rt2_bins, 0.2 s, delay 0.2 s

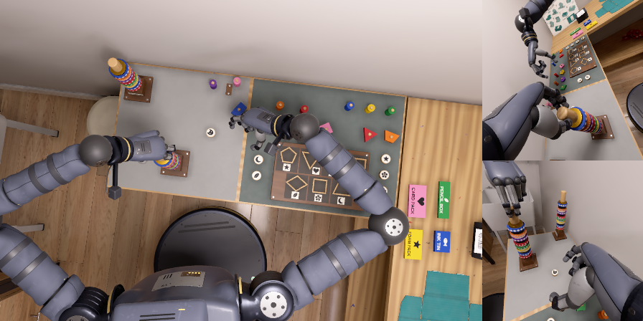R 485 -195 254, -31 39 -87, 78 62 0, 45, tips 14 5 121, 15 89 123, 7 43 74, -10 40 66, -21 39 59. L 448 39 300, 0 0 -100, -10 100 0, 20, tips 15 -30 124, 24 -64 125, 6 -65 125, -10 -41 57, -22 -41 51. Base. Camera 333 -174 1458, 7 -1 -100, -9 -100 0

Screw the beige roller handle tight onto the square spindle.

0 128 128 128 128 128 128 134 128 128 128 128 128 128 128 128 128 128 128 128 128 128 128 128 128 128 127 128 48 242 128 128 128 128 128 128 128 128 128 128 128 128 128 128 128 128 128 128
